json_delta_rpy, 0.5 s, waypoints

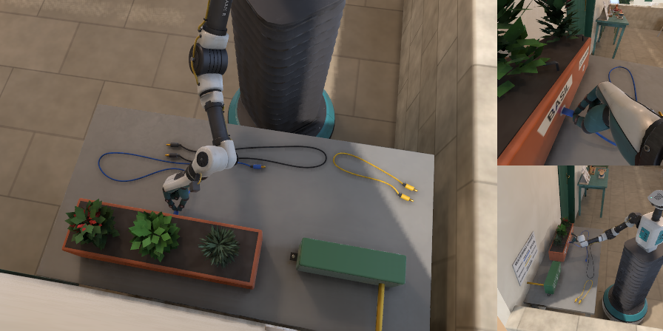R 409 -655 858, 42 -35 -84, -64 -77 0, 0, tips 15 37 124, 17 53 125, 6 44 68, -10 41 61, -21 40 55. Base. Camera 828 -577 2075, -33 14 -93, 49 87 -4

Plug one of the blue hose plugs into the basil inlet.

{"arm": {"position": {"x": -0.6, "y": 0.8, "z": -1.3}, "rotation": {"roll": 0.1, "pitch": 0.1, "yaw": 0.0}, "grip": 0.15, "thumb": {"thumb_x": 0.0, "thumb_y": -11.9, "thumb_z": 0.4}, "index": {"index_x": -1.2, "index_y": 14.6, "index_z": 0.1}, "middle": {"middle_x": 0.0, "middle_y": -0.1, "middle_z": 3.9}, "ring": {"ring_x": 0.0, "ring_y": 1.0, "ring_z": 3.7}, "little": {"little_x": -0.2, "little_y": 0.0, "little_z": 2.3}}, "base": {"forward": -0.3, "left": 0.2, "turn_left": 0.0}}
